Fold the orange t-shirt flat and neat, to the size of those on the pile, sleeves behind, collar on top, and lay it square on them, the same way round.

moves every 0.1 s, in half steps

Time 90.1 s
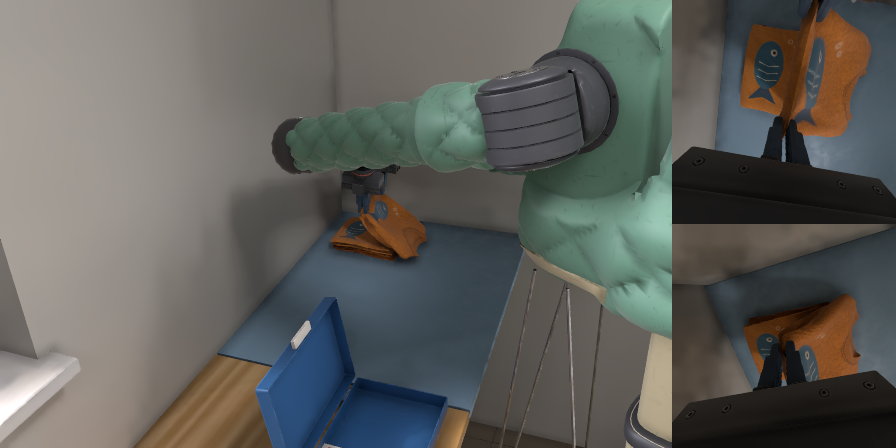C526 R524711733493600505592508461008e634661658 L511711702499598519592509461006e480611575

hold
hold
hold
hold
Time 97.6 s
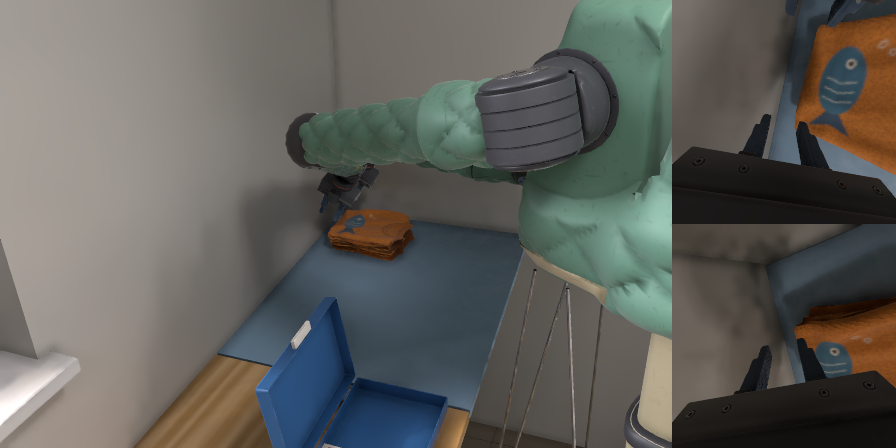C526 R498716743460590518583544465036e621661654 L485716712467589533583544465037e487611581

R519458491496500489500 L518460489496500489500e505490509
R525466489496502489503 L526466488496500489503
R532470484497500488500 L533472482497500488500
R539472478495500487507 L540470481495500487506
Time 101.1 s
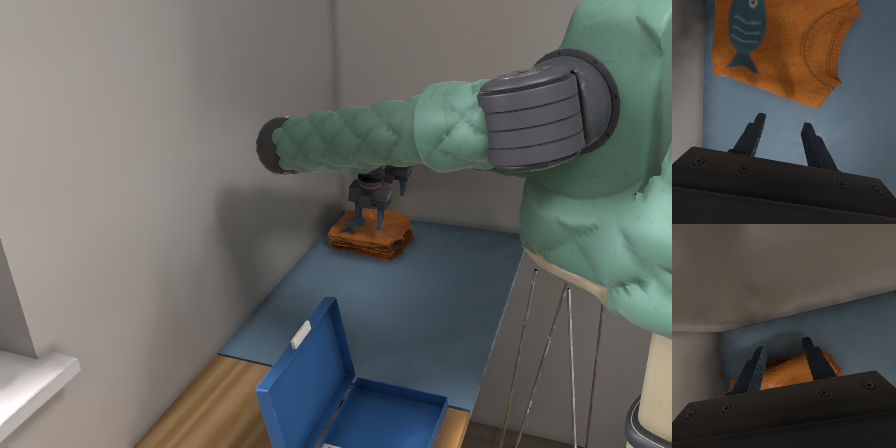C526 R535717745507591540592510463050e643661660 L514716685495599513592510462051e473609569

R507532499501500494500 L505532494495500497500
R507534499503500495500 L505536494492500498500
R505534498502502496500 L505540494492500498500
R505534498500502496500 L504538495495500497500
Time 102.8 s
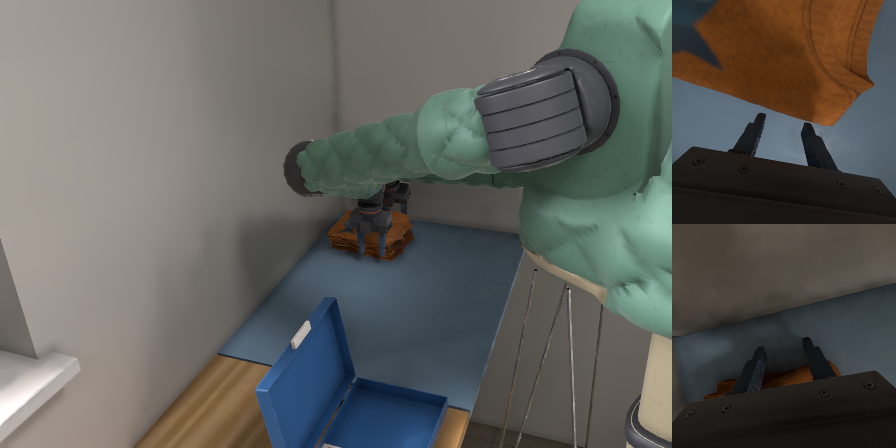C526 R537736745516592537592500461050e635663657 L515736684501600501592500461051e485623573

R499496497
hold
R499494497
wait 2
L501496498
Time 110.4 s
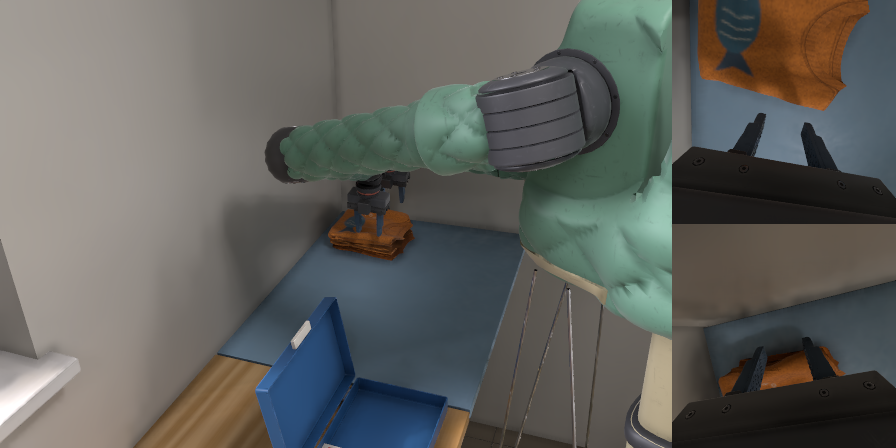C526 R534720743507594533592506462050e640661659 L514720688499599512592506462051e477614570

R492458490497500507500 L494458504507500503500e499484506
R491460487494498508500 L494460508507500503500e503486508
R489460482490498511500 L497460512507500503500
R489458477488498512500 L500458515509500504500
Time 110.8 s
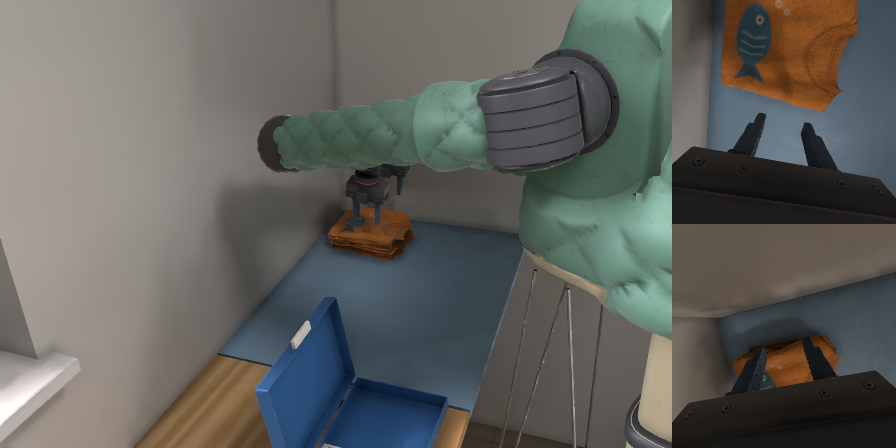C526 R532712740500596528592511463050e642661660 L513711690496598518592511462051e474608570

R488458473485498513500 L501458518509500504500
R487460472485498513500 L501462518507500503500
R486466474486498511500 L501464518507500503500
R488470474488498512500 L501470516507500503500
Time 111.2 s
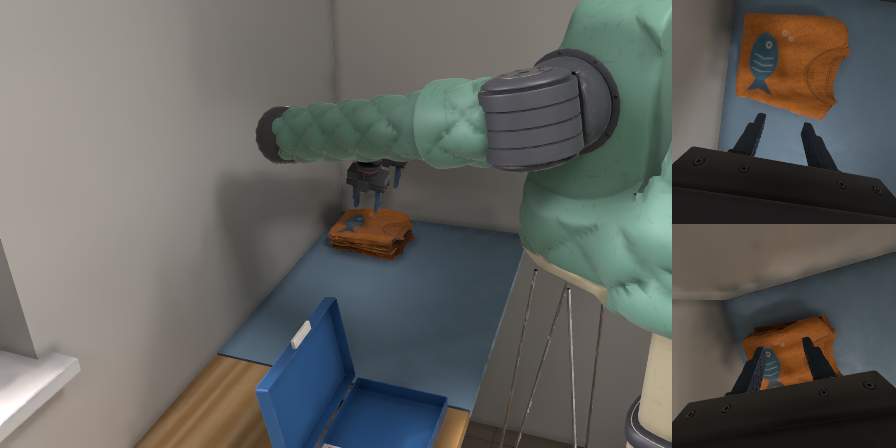C526 R529704735490598517591516463050e643661660 L513704695493597524592516463051e473604571

R491478481490500508500 L501478512505500503500
R495484487493500506500 L501484507
R497490492
hold
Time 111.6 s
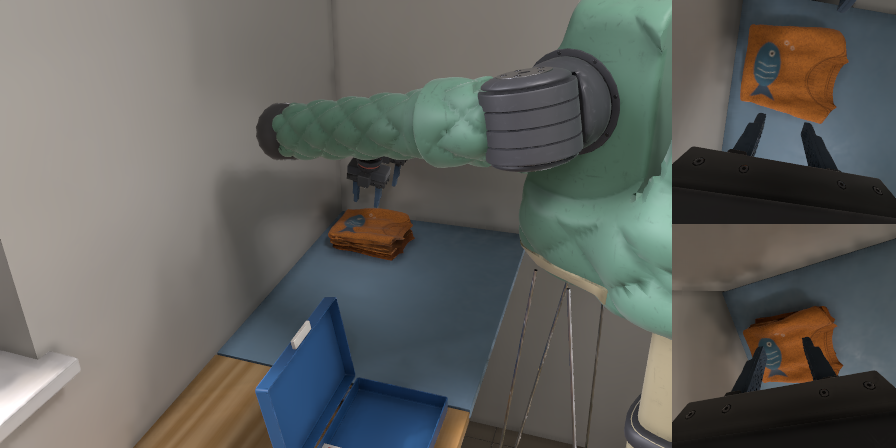C526 R528702733487598513591517462050e644662659 L513702697492596525591517463051e473602572

hold
hold
R505494494500500500506 L506496492500500500506
R511494490500500500521 L512494488500500500521
R519492482 L519492482
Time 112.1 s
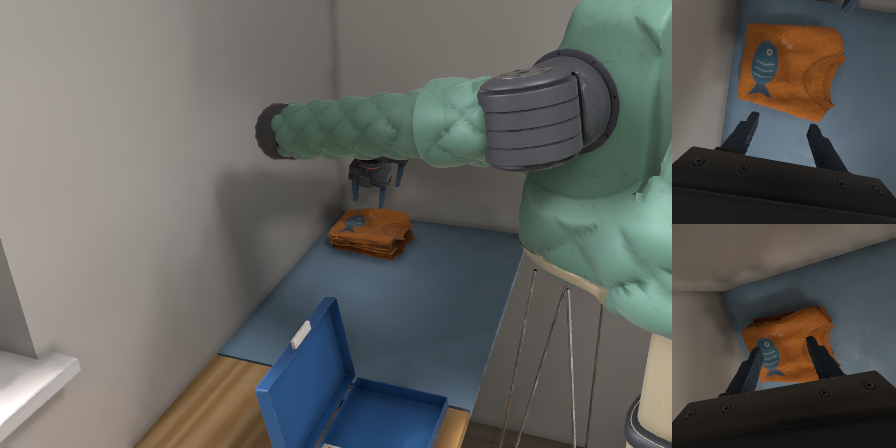C526 R530701732487598513591517462070e645663659 L514701696493596525591517463072e473602571

R526490477500500500528e506510492 L524490476499500502522
R530490474 L529490471
R532490473497500501515 L532490469500500500514
R530490474 L529490471
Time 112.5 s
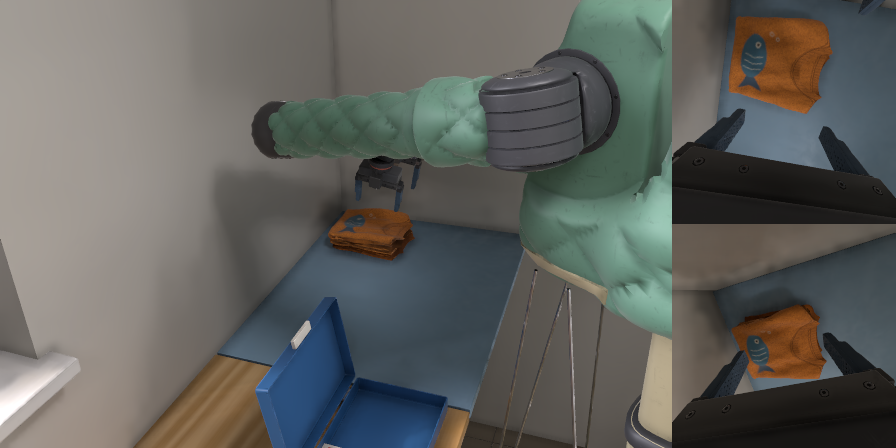C526 R536700726486598512591518462104e652665657 L521700690492596525591517463103e471601570

R526494477498500499506 L525490474497500501507
R521494483 L521492479
R515494487 L515494487
L506496492
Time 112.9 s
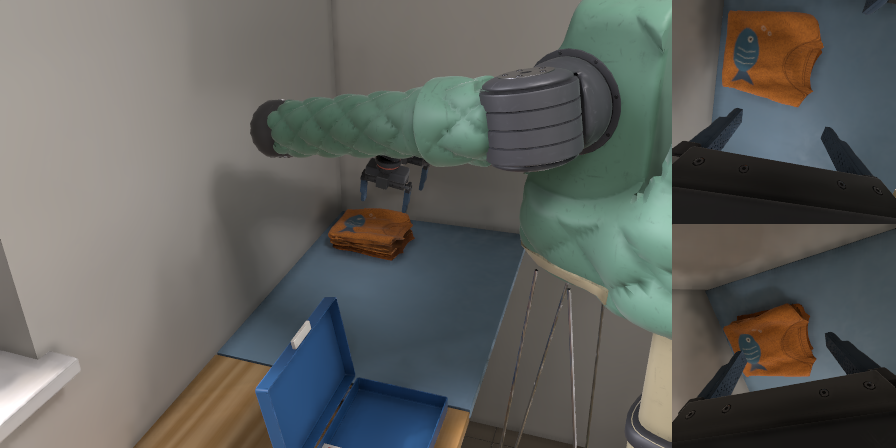C526 R540699723486598512591517462110e657667656 L525699686491597524591517463110e471600570

hold
hold
hold
R505494494 L504496491
R511492490 L508494482
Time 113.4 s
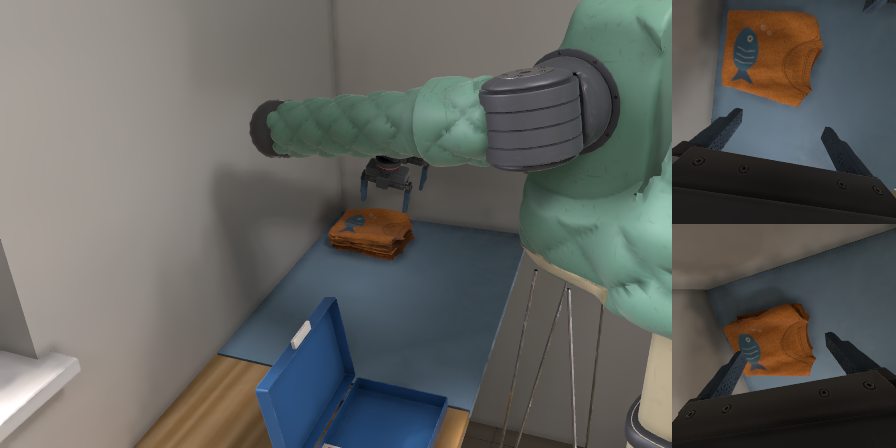C526 R540699723487598512591517462110e658667656 L525699686491597524591517463110e471600569

R516492483501500503500 L512492470
R521492479 L515490458
R528490473499500502500 L518488447
R532488469499500502500 L520488439497498501500e488494488
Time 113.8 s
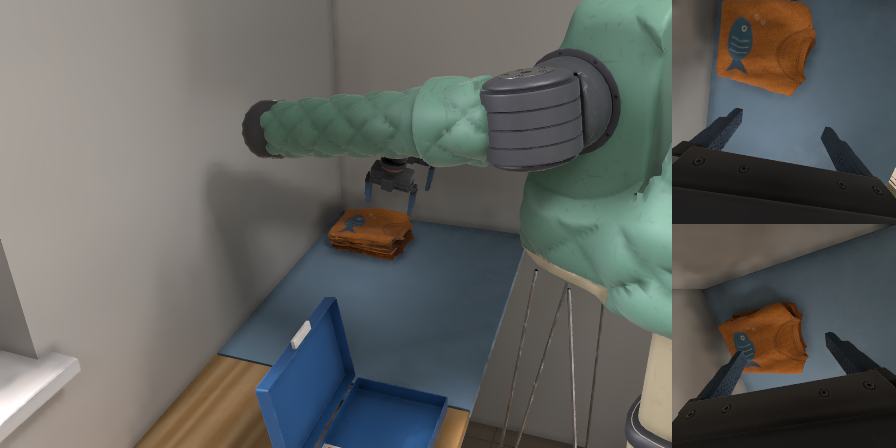C526 R545698719485598512591519462110e664668654 L528697678491597524591517463110e467599565

R536488466501500503500 L524486434
R540486466501500503500 L526486428497500501500
R541486464501500503500 L527486427
R542486462e534510485 L529484423497500501500
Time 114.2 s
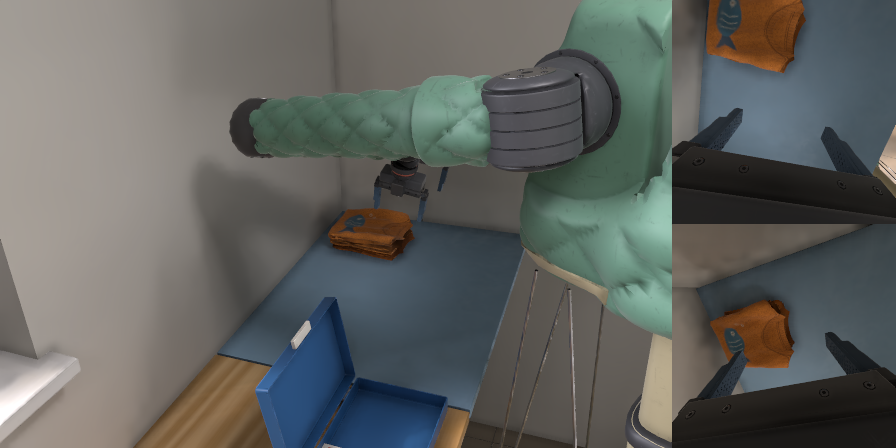C526 R554695712483598513590521462110e675670651 L534695663490597523591518463110e462596560

R539488463499500502500 L526484424497500501500
R540486466498500504500 L525486426496500500500
R537488467 L525488432e491496487
R535488468501500503500 L525488437
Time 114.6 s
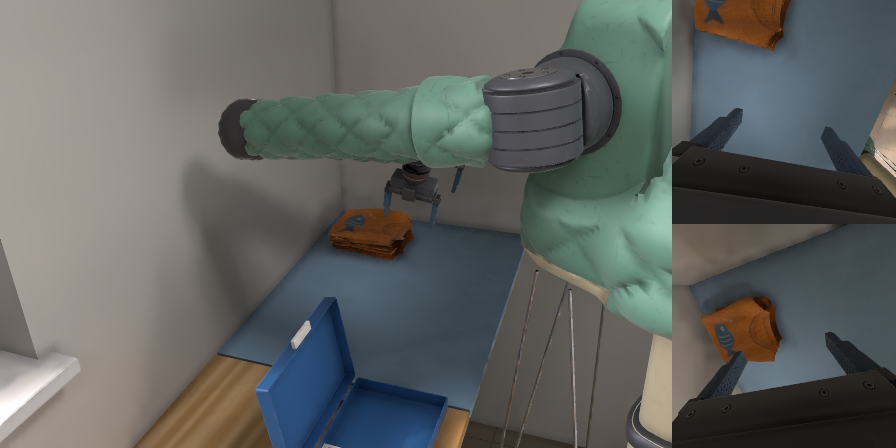C526 R562693704481597512590523462110e685671647 L539692647490597521591517463110e458594555

R530490472 L521488446497500501500
R523492478 L517490455
R516492483 L511492467
R510492489499498502500 L506496478
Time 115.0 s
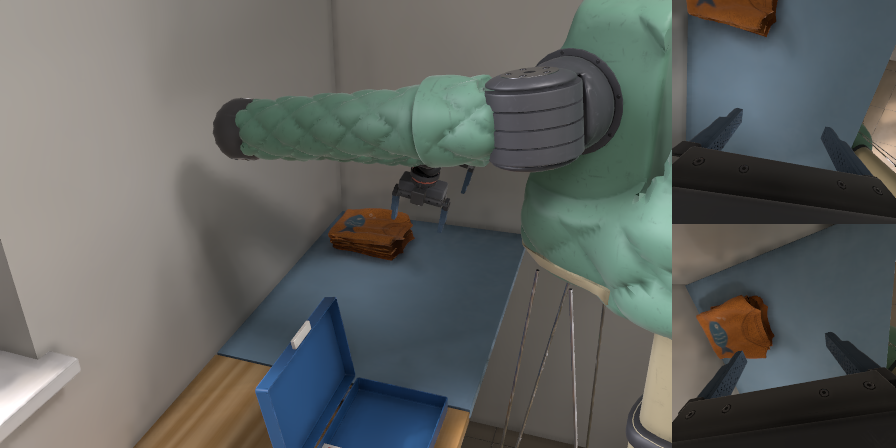C526 R568692700480597513589524462110e692670645 L543690638489597520591518463110e456594553

hold
R502498496500500500500
R500498496 L502496496
hold
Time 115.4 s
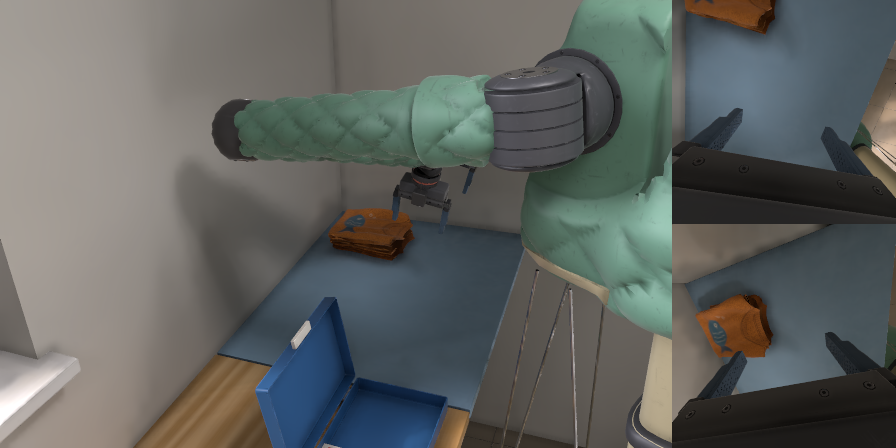C526 R568692699479597512590524463110e693670645 L543690637489598519591517463110e456594552

hold
L499498497
hold
L497500497
hold
L499498497
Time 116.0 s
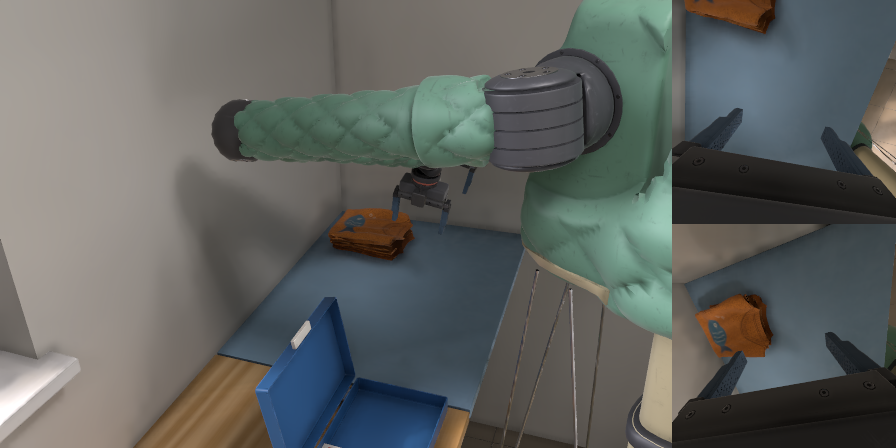C526 R568692699479597512590524463110e693670645 L543691636489598519591517463110e455594552

hold
hold
hold
hold
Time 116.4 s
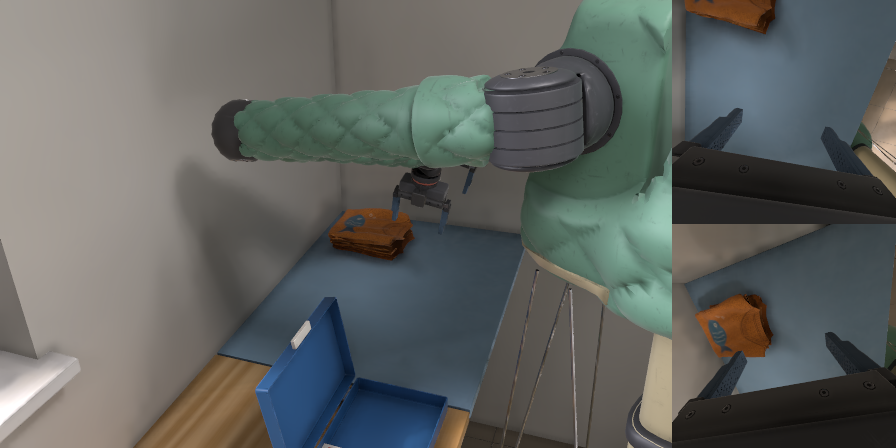C526 R568692699479597512590524463110e693670645 L543691637489598519591517463110e455594552

hold
hold
hold
hold
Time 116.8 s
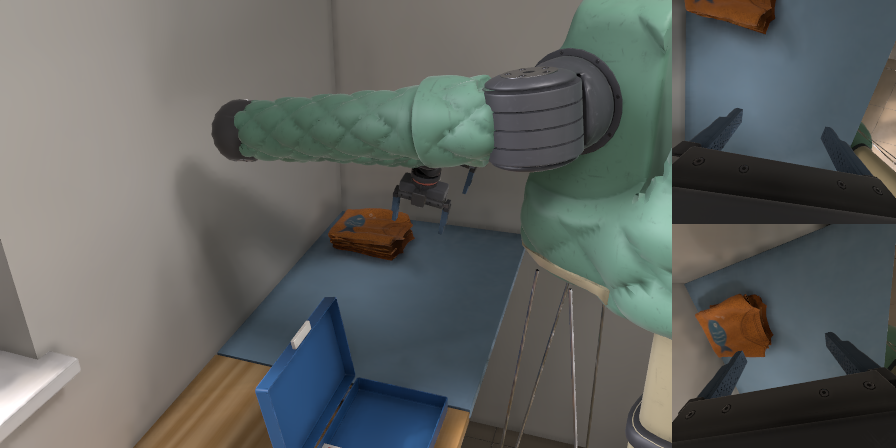C526 R568692699479597512590524463110e693670645 L543690637489598519591517463110e455594552

done
